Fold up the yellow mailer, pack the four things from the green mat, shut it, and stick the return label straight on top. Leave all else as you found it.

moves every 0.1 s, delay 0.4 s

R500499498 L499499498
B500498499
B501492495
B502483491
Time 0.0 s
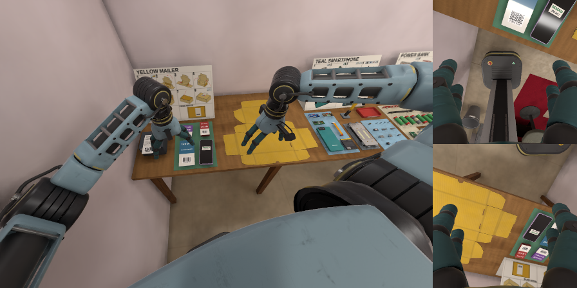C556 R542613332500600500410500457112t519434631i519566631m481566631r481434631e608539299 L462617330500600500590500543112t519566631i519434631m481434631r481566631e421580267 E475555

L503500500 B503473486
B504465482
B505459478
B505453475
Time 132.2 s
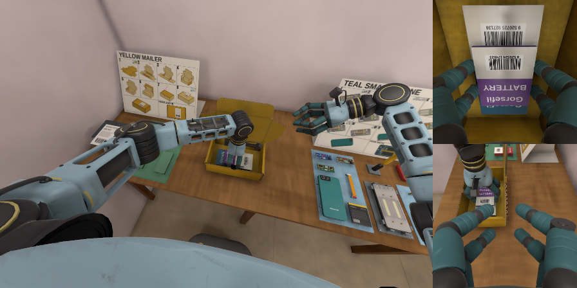C556 R573602345420558518522500597025t518479631i519521631m481521631r481480631e609581259 L521651337500600500479500402067t518541631i519458631m481458631r481542631e450583308 E512555

L499498499i500501500m500499500
L499487498t500499500m500501500
L499474498e497489506
L498458498e494483509
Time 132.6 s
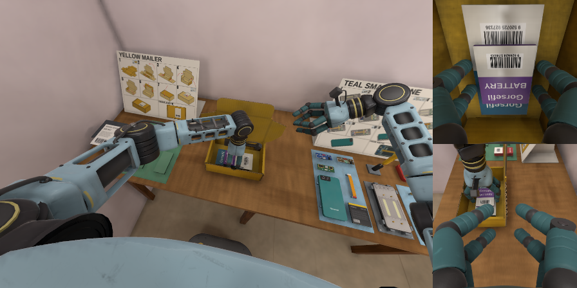C556 R573602345420558518522500597025t518479631i519521631m481521631r481480631e609581259 L521651337500600500480500402078t518546631i519453631m481453631r481546631e450583308 E512555

L496447498500501500500m500501500e493479511
L488444499500505501500e487479510
L479449501500511501500e480480509
L470464503499517501500e473484506
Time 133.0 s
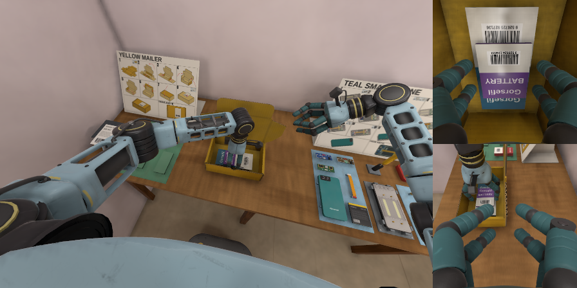C556 R573602345420558518522500597025t518479631i519521631m481521631r481480631e609581259 L521646336500600500479500402077t518546631i519453631m481453631r481546631e449582309 E512555

L464479505499521500500
L460491506499523500500
L459496507499524500500
L458499507500524501500
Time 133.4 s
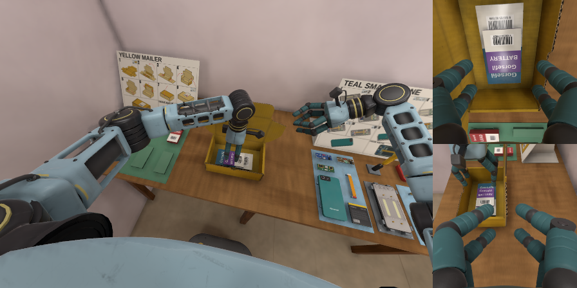C556 R572602345420558518522500597025t518479631i519521631m481521631r481480631e609581259 L517629336500600501473501404077t518546631i519453631m481453631r481546631e445576312 E512555

L459499506500524501500
L459500506500524501500
L459500506500524501500
L459500507499524500500
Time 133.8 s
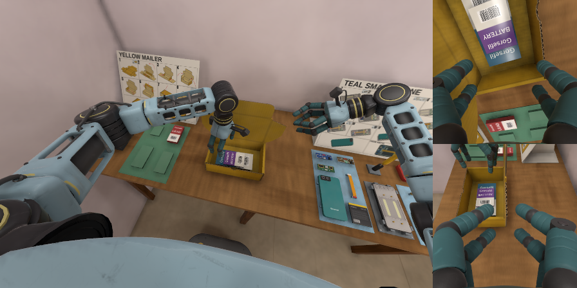C556 R573602345420558518522500597025t518479631i519521631m481521631r481480631e609581259 L505626338501600500449500414077t518546631i519453631m481453631r481546631e433573312 E512555

L460499507499523500500
L460499507500523500500
L460500507500523501500
L461500509500524501500e476489490
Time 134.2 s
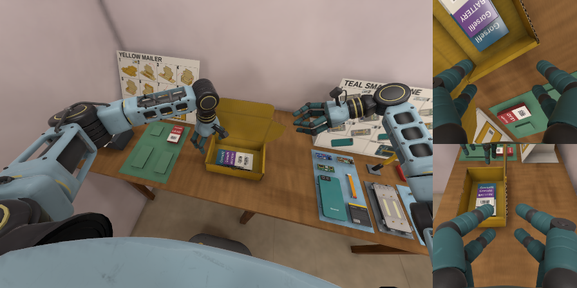C556 R573602345420558518522500597025t518479631i519521631m481521631r481480631e609581259 L491626341500600500427500431077t518546631i519453631m481453631r481546631e422571310 E512555

L462501512500524501500
L463501516500524500500
L464502519500523500500
L465502523500523500500
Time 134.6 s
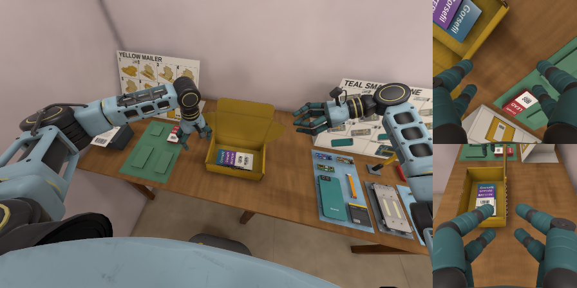C556 R573602345420558518522500597025t518479631i519521631m481521631r481480631e610581259 L478626343500600500412500453077t518546631i519453631m481453631r481546631e412569306 E512555

L467503527500524500500
L468504532500524501500
L471505535501524501500
L473509536501523500500
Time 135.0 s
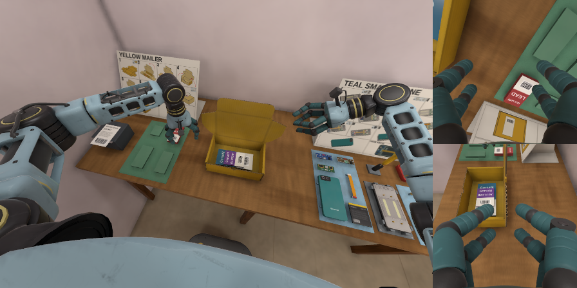C556 R573602345420558518522500597025t518479631i519521631m481521631r481480631e610581259 L467626349500600500402500479077t518546631i519453631m481453631r481546631e406566303 E512555

L475513533501521500500
L482520524501515500500
L490524513
L496520505
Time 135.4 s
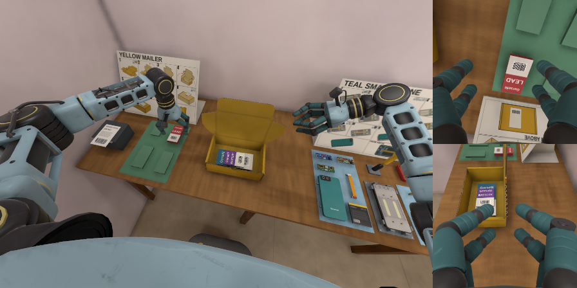C556 R573602345420558518522500597025t518479631i519521631m481521631r481480631e610581259 L456628360500600499400500506077t518546631i519453631m481453631r481546631e405566303 E512555

L499512500
hold
hold
hold
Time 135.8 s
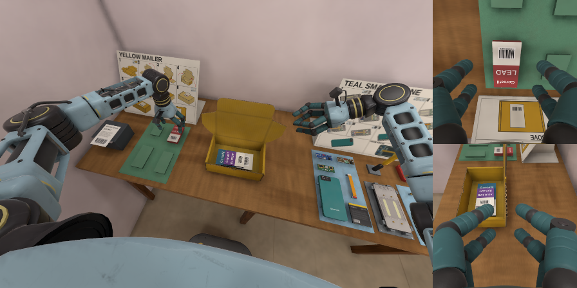C556 R573602345420558518522500597025t518479631i519521631m481521631r481480631e610581259 L451635367500600499402501522077t518546631i519453631m481453631r481546631e408567304 E512555

L500509501t500495500i500505500m500505500r500495500
L501519503
L502529505t500498500i500502500m500502500r500498500
L502533506t500494500i500508500m500508500r500492500
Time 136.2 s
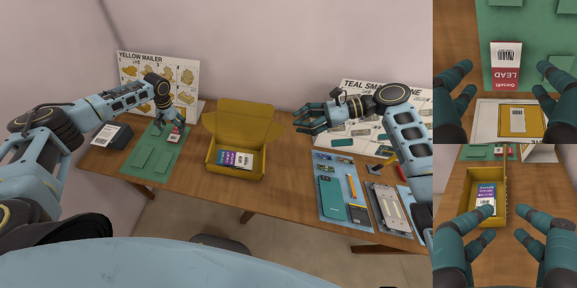C556 R573602345420558518522500597025t518479631i519521631m481521631r481480631e610581259 L450637368500600500403500522077t518546631i519453631m481453631r481546631e409568304 E512555

L502532506t500499500i500502500m500502500r500499500
L501528504r500499500
L501518502
hold
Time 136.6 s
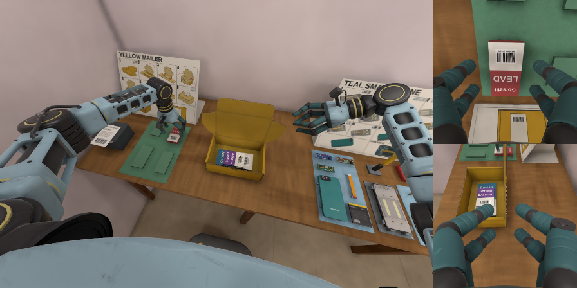C556 R573602345420558518522500597025t518479631i519521631m481521631r481480631e610581259 L451643369500600499402500522069t518542631i519457631m481457631r481542631e411570305 E512555

L500503499
hold
L500500499
hold
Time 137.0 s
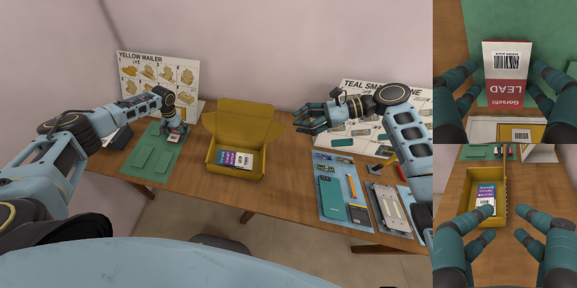C556 R573602345420558518522500597025t518479631i519521631m481521631r481480631e610581259 L451651371500600499402500522065t518541631i519460631m481460631r481540631e416574306 E512555

Lt500494500i500505500m500505500r500495500
hold
Li500505500m500505500
Lt500495500i500505500m500505500r500495500
Lt500495500i500505500m500505500r500495500
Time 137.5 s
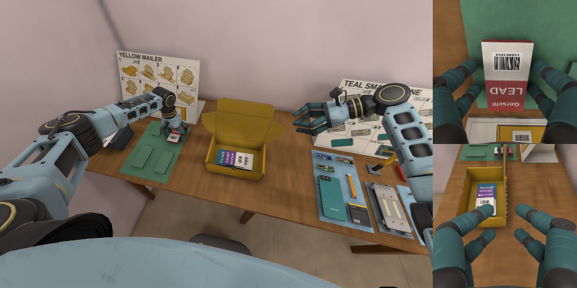C556 R573602345420558518522500597025t518479631i519521631m481521631r481480631e610581259 L451652371500600500402500522065t518541631i519459631m481459631r481540631e416575306 E512555

Lt500495500i500505500m500505500r500495500
Lt500495500i500505500m500505500r500495500
Lt500499500i500502500m500502500r500498500
Lt500494499i500510498m500510498r500490498
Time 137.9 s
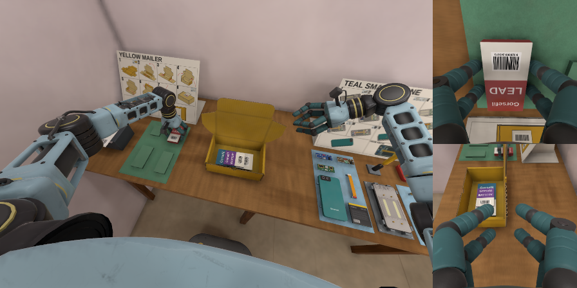C556 R573602345420558518522500597025t518479631i519521631m481521631r481480631e610581259 L451652371500600500402500522053t518534631i519465631m481465631r481535631e416575306 E512555

Lt500489498i500519496m500518496r500482496
Lt500485496i500523494m500523494r500477494
Lt500486497
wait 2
L499492498
L499481496e494490502
L499465494
L499451492
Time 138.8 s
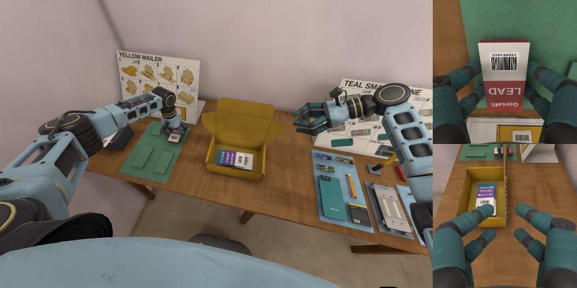C556 R573602345420558518522500597025t518479631i519521631m481521631r481480631e610581259 L451652371500600500402500522046t518530630i519468631m481469631r481531631e416575306 E512555

L500445489500497500500
L503446485500491500500
L506456481499484500500
L509469480499479500500
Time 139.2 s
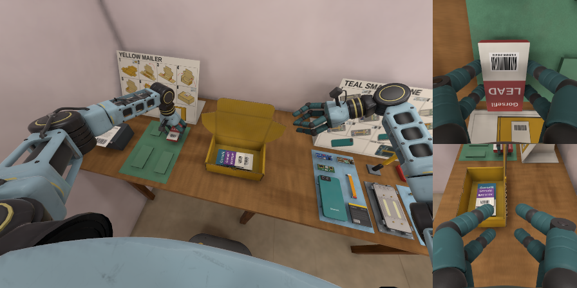C556 R573602345420558518522500597025t518479631i519521631m481521631r481480631e610581259 L451647370500600500403500522046t518530630i519468631m481469631r481531631e414572306 E512555

L511481481499477500500
L512490482499476500500
L512495482499476500500
L512497482499476500500
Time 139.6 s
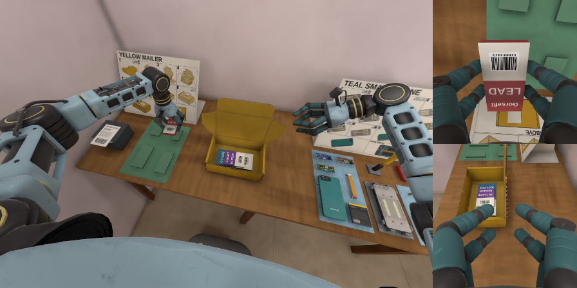C556 R573602345420558518522500597025t518479631i519521631m481521631r481480631e610581259 L452629365500600501401500511046t518530630i519468631m481469631r481531631e407566304 E512555

L511499482500476500500
L511499482500476500500e498498499
L512500482500476499500e499498500
L514499483500476499500e501500501
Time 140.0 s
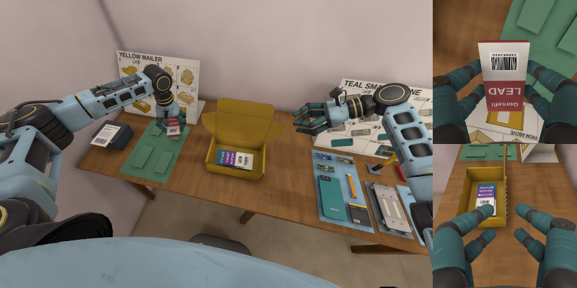C556 R573602345420558518522500597025t518479631i519521631m481521631r481480631e610581259 L456626360500600500401500488046t518530630i519468631m481469631r481531631e405565303 E512555

L516499483499476499500
L518499483499476500500
L520499482499476500500
L524500482500476500500
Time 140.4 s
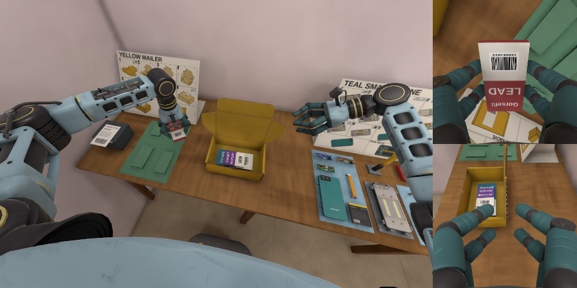C556 R573602345420558518522500597025t518479631i519521631m481521631r481480631e610581259 L460626354500600500409500458046t518530630i519468631m481469631r481531631e404565302 E512555

L530500482500476500500
L538499482500477500500
L548499483500478499500
L557499485500479499500
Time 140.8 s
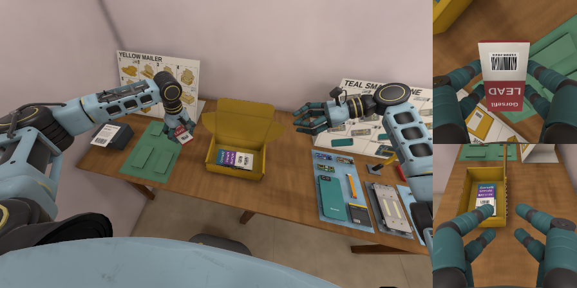C556 R573602345420558518522500597025t518479631i519521631m481521631r481480631e610581259 L466625349500600500424499435046t518530630i519468631m481469631r481531631e405566302 E512555

L564499486500481499500
L567499486500482500500e554507518
L568499486500483500500e557505515
L568499486501482500500e559504511
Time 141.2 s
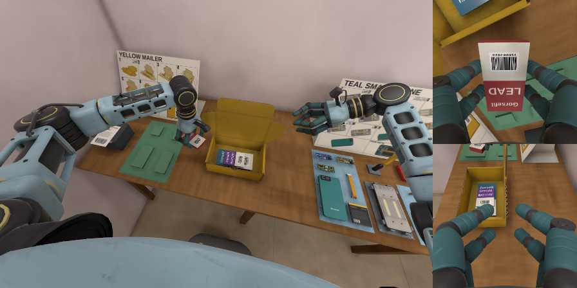C556 R573602345420558518522500597025t518479631i519521631m481521631r481480631e610581259 L477626344499600500442499419046t518530630i519468631m481469631r481531631e411569305 E512555

L563506487501483499500e557506506
L557518489501485499500
L543532492500489499500
L526544496
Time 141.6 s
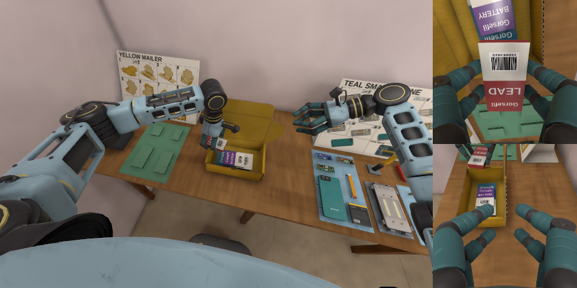C556 R573602345420558518522500597025t518479631i519521631m481521631r481480631e609581259 L501626339499600499463499407046t518530630i519468631m481469631r481531631e427572311 E512555

L511546499
L502542500
L498533500
L497526500
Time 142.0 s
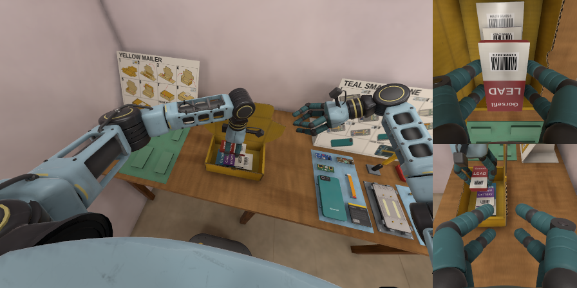C556 R572603345420558518522500597025t518479631i519521631m481521631r481480631e609581259 L519632336499600499478499402046t518530630i519468631m481469631r481531631e445575312 E512555

L498518500
hold
hold
hold
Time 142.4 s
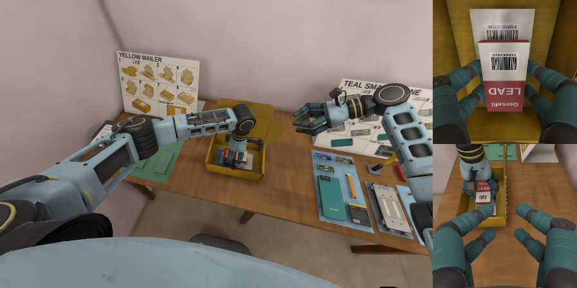C556 R572603345420558518522500597025t518479631i519521631m481521631r481480631e609581259 L521646336500600499480499402046t518530630i519468631m481469631r481531631e450580310 E512555

L498501499501500500500t500490498i500517496m500516496r500484496
Lt500497499i500506499m500506499r500495499
Lt500501500i500499500m500499500r500501500
Lt500503500i500497500m500497500r500503500
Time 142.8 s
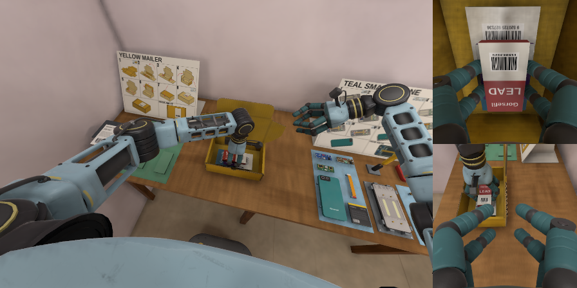C556 R573603345420558518522500597025t518479631i519521631m481521631r481480631e609581259 L521649337500600500479500402046t518530630i519468631m481469631r481531631e450582309 E512555

Lt500505500i500495500m500495500r500505500
Lt500504500m500497500
Li500498500
Lr500504500
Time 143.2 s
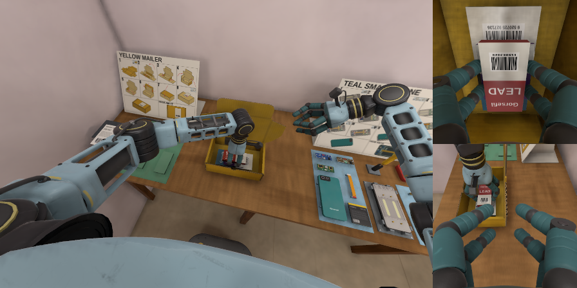C556 R573603345420558518522500597025t518479631i519521631m481521631r481480631e609581259 L521649337500600500479500402048t518531630i519467631m481468631r481532631e450582309 E512555

L499499499r500504501
L499488499
L498474498
L497456497499498499500t500501500m500499500r500499500e491483509
L496444496498496498500r500499500e487479510
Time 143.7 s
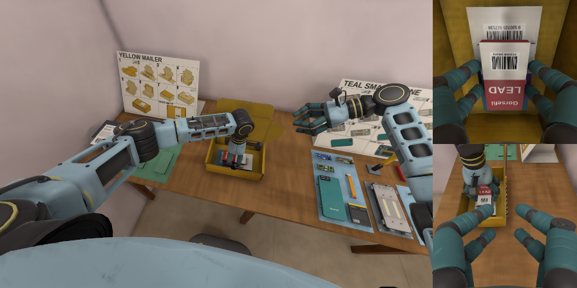C556 R573603345420558518522500597025t518479631i519521631m481521631r481480631e609581259 L521649337500600500479500402057t518536630i519463631m481464631r481535630e450582309 E512555

L493441496497491495500t500501501
L490443496495485493500
L487450496494481491500
L486456496493479490500
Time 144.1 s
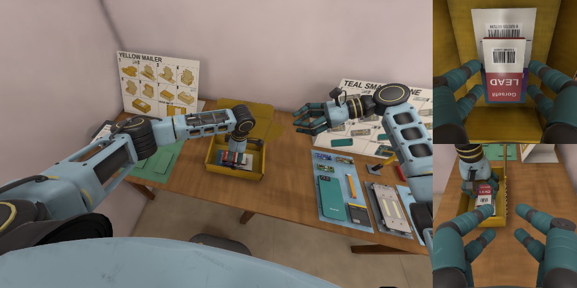C556 R572603345420558518522500597025t518479631i519521631m481521631r481480631e609581259 L520642336500600500480500402057t518536630i519463631m481464631r481538631e448580310 E512555

L485461496493479489500
L485462496493479489500
L486463496493479489500
L487463497492478490500
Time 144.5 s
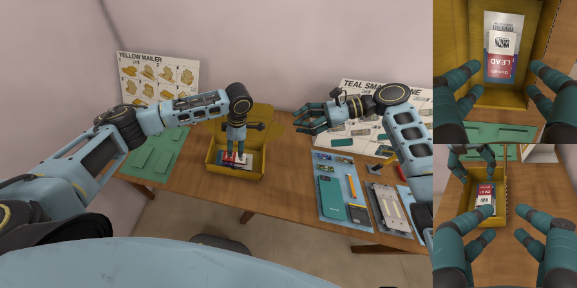C556 R573602345420558518522500597025t518479631i519521631m481521631r481480631e609581259 L519626335506600497491498400058t518537631i519463631m481463631r481537631e441574312 E512555

L490465498491479491500
L492466500490479491500e485493499
L496467501489480491500
L498468503488480492500
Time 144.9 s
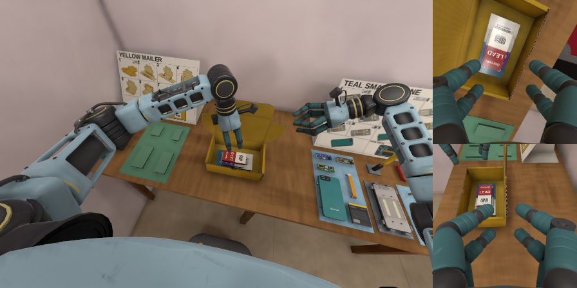C556 R573602345420558518522500597025t518479631i519521631m481521631r481480631e609581259 L514611334521597493516490402058t518537631i519463631m481463631r481537631e432574312 E512555

L500469504486481493500
L501470505486481493500
L503471506485481493500
L503472506485481493500
